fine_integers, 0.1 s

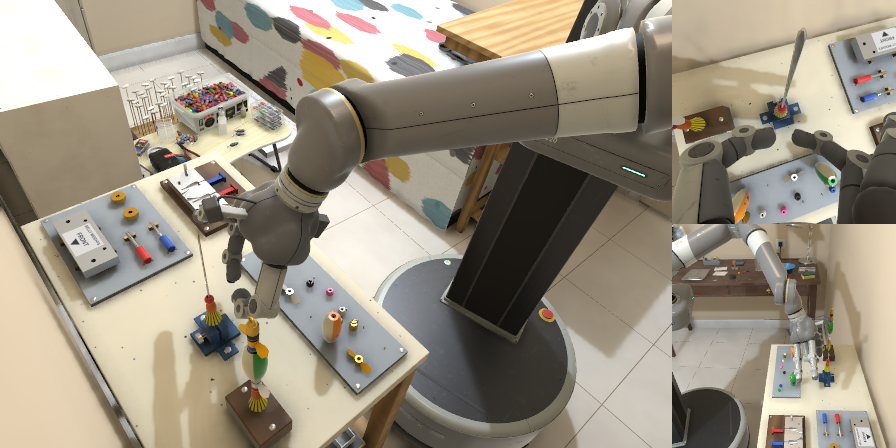R 622 -292 97, 37 -29 -88, -57 -82 3, 19, tips 0 -22 158, 30 125 157, 0 20 160, -30 125 157. Base. Camera 888 0 623, -62 -34 -71, -56 82 9
62168,-29213,9683,27636,-8549,6677,1859,0,-2215,15766,3034,12464,15690,0,1973,16028,-3034,12470,15703,0,0,0

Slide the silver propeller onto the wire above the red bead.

60183,-28575,8963,26698,-10235,6499,1341,0,-2015,15716,3034,12413,15739,0,1723,15928,-3034,12390,15770,0,0,-3
